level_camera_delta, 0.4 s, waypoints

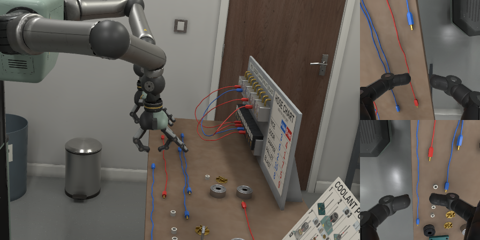R -28 631 1407, 9 100 0, 99 -9 14, 25, tips 0 -23 129, 23 100 132, 0 21 130, -23 103 129. L -69 668 1750, 14 99 -3, -97 15 20, 26, tips 0 23 129, 23 -102 129, 0 -20 130, -23 -102 129. Base. Camera 818, 3 34 94, 100 -9 0

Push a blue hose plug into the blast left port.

R511509516499511505501t500500500i500504496m500501500r500500501 L540618408502474512500t500500500i500500500m500500500r500501501 B500500500
